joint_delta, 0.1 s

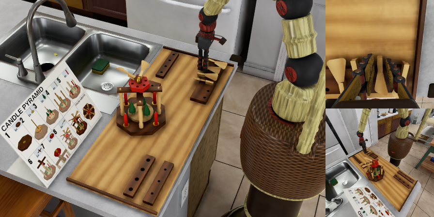R joints 40 29 39 83 1 29 -38, 469 -368 48, 0 1 -100, -7 -100 -1, 26. Torso joints 424. Base. Camera 94 1247 1385, 24 -67 -70, -94 -34 0

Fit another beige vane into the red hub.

R500501499499501503498474
